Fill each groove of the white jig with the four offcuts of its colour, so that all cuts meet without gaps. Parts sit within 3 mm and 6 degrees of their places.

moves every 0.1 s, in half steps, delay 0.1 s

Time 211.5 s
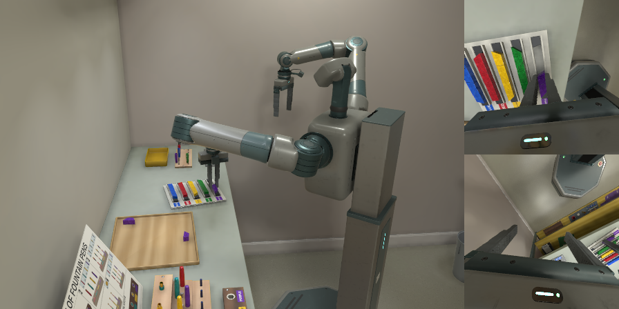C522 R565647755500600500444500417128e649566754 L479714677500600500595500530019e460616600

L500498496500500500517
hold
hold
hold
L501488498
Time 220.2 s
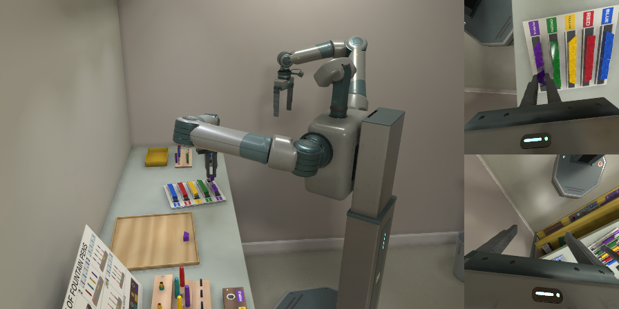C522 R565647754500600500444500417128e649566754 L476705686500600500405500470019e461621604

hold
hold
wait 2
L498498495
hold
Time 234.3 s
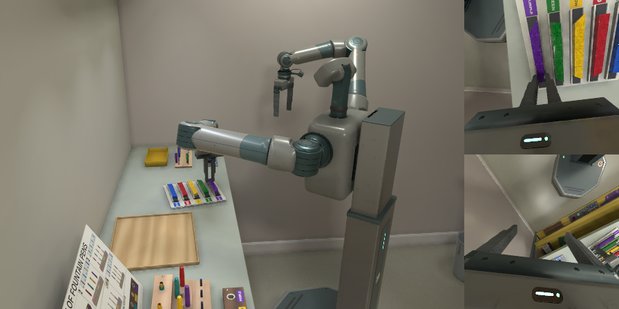C522 R565647754500600500444500417128e649566754 L474714694500600500405500470019e462627611

hold
hold
hold
L501494498
L501478498
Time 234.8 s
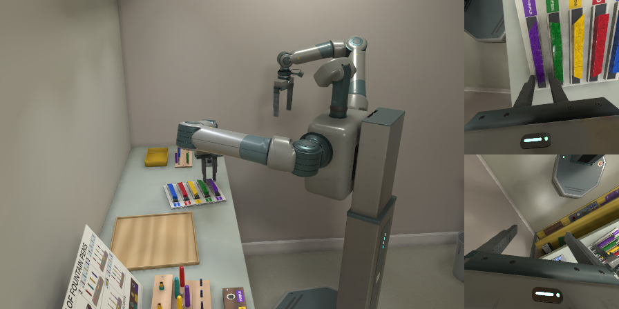C522 R565647754500600500444500417128e649566754 L474714693500600500405500470036e462627611

L502456496
L507430495
L517410488500500500540e504446493
L529394481500500500540e505434489
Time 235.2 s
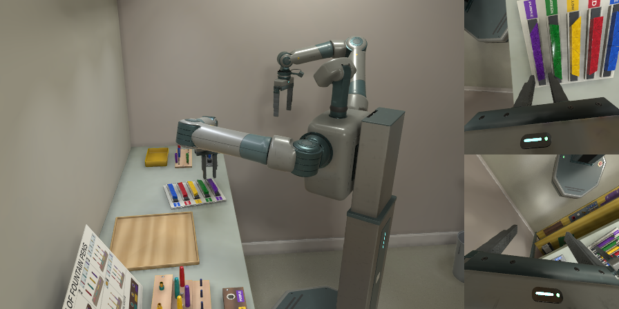C522 R565647755500600500444500417128e649566754 L474709694500600500405500470036e462623610

L545388471500500500540e506428483
L555398465498500499540
L559414462498500499540
L554438467498500499522
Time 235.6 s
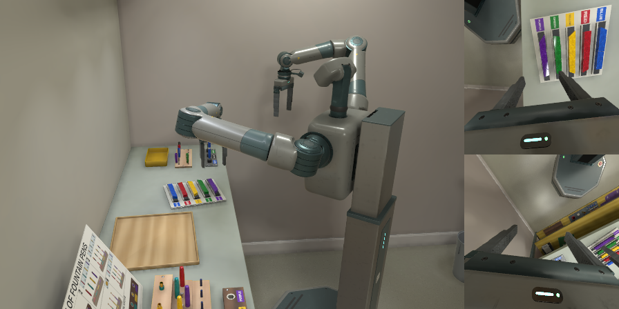C522 R565647754500600500444500417128e649566754 L479692691500600500405500470091e463611607

L542458474
L527476482
hold
hold
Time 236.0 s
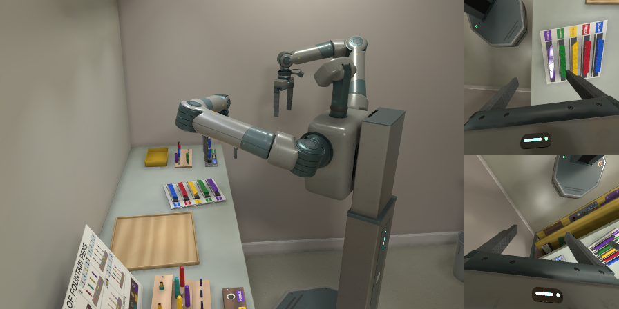C522 R565647754500600500444500417128e649566754 L488682686499600500405499470128e464606605

hold
hold
hold
hold
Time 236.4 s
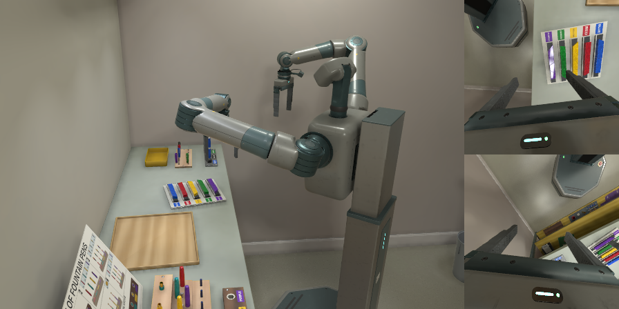C522 R565647754500600500444500417128e649566754 L488681685500600499405500470128e464606604

hold
hold
hold
hold
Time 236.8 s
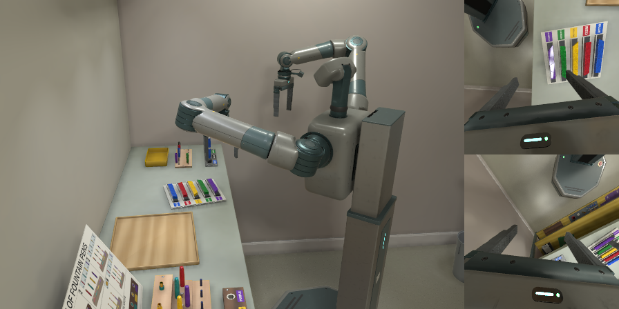C522 R565647754500600500444500417128e649566754 L488681685500600499405500470128e464606605

done
